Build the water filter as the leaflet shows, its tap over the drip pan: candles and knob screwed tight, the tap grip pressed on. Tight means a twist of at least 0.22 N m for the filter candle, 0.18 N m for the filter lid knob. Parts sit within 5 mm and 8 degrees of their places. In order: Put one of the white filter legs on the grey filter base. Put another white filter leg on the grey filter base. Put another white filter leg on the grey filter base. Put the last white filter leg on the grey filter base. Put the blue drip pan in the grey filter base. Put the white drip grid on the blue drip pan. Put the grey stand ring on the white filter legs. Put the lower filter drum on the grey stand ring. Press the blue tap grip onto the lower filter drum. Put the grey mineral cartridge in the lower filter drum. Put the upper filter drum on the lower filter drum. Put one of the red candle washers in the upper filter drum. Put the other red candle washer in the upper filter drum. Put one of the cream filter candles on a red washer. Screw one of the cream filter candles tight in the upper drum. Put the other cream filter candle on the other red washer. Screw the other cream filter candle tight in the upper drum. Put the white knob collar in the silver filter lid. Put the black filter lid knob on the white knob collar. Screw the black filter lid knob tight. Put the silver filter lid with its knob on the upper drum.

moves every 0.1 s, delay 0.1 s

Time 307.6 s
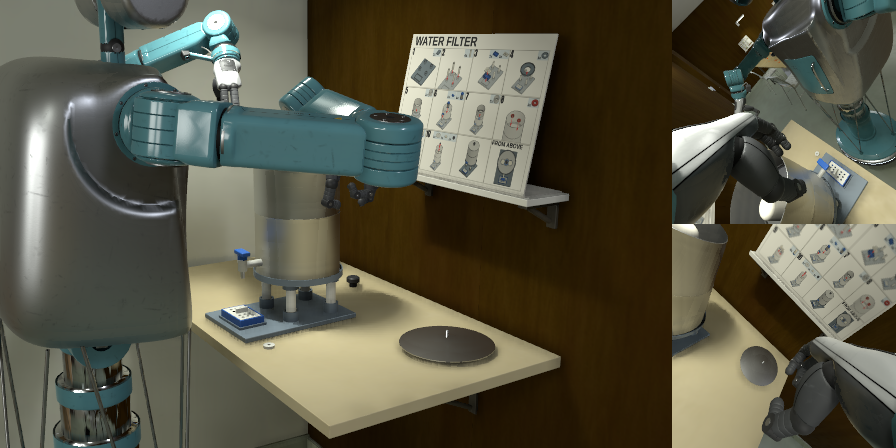C513 R503580601500600499583500555024t516519606i517573608m506544575e516539521 L438547683500600500463500593047t516484624i524422625m506422625e369526700

R476542517500504500500t500499500i500499499m500499500 L485501528500482500500
R475542517500504500500t500503499i500496499m500500499 L485500527500482500500
R475542517500504500500t500499500i499503501m500500501e491522531 L485500527500482500500
R475542517500504500500i500502501e488521531 L485500527501482500500
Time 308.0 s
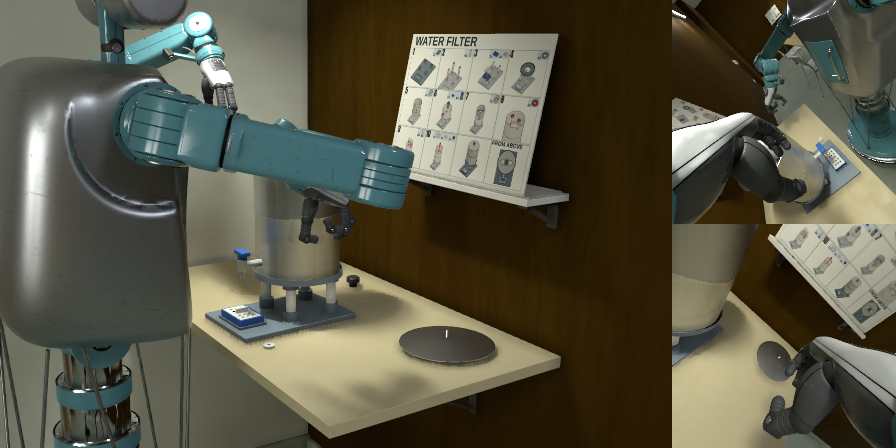C513 R493598609500600500587500550020t516522606i517570607m506543573e514550534 L431548695500600500439500579047t516484624i524422625m506422625e359528699

R476542517500504500500 L485500528501482500500
R475542517501504500500i500501500 L485499527500483500500
R475542517501504500500 L485500527500483500500
R475542518501504500500 L485500527500482500500
